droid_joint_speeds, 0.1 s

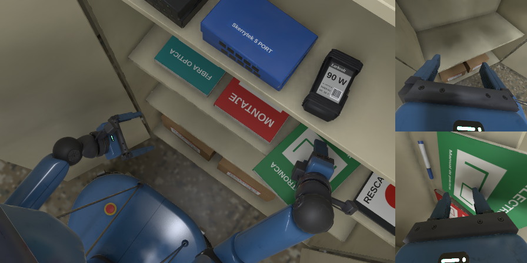R joints 20 10 134 23 -105 -110, 524 -285 915, 65 16 -74, -72 -18 -67, 52. L joints 0 -41 126 42 -39 122, 350 124 717, 74 -42 -53, -54 -83 -10, 94. Torso joints 534. Camera 233 -156 1870, 18 13 -98, 59 -81 0

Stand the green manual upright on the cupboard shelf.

[-0.01, -0.01, 0.03, 0.00, -0.01, 0.01, 0.43, 0.01, -0.01, 0.00, 0.01, 0.00, -0.02, 0.00, 0.000]
